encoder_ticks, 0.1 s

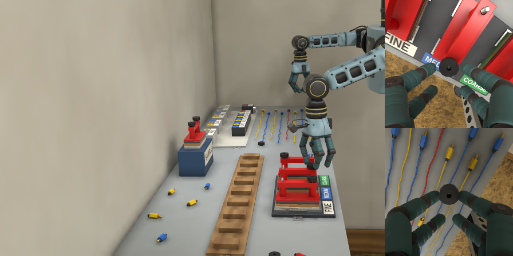R joints 112 96 -113 112 -93 90 -6, 372 -453 133, 0 0 -100, -92 -39 0, 22, tips 19 -19 131, 19 20 131, -19 13 129, -19 -13 130. L joints 32 108 -53 98 -77 69 -66, 333 565 105, 0 0 -100, 51 -86 0, 33, tips 19 25 131, 19 -25 131, -19 -24 131, -19 24 131. Torso joints 740. Base. Camera 383 2104 596, 19 -95 -24, -98 -18 -6
3319,3145,764,3327,990,3068,1976,22,19,-19,131,19,20,131,-19,13,129,-19,-13,130,2414,3272,1442,3162,1169,2833,1294,33,19,25,131,19,-25,131,-19,-24,131,-19,24,131,740,0,0,2048

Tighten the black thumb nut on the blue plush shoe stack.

3319,3145,764,3327,991,3068,1976,6,19,-14,130,19,13,129,-19,13,129,-19,-13,130,2388,3265,1473,3169,1165,2831,1705,33,18,25,131,19,-25,131,-19,-24,131,-19,25,131,740,0,0,2048
